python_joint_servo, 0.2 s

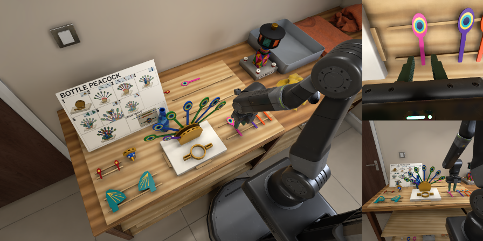R joints -12 25 116 0 39 12, 388 5 72, 0 0 -100, 0 -100 0, 32. Torso joints 377. Base. Camera 62 513 944, 46 -27 -85, -48 -88 2
arm.servo_j([-0.214, 0.436, 2.032, 0.004, 0.676, 0.214])
arm.gripper.move(0.032)
torso.move(0.377)
base.move(0.000, 0.000, 0.000)

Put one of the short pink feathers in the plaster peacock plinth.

arm.servo_j([-0.217, 0.494, 2.046, 0.004, 0.604, 0.217])
arm.gripper.move(0.021)
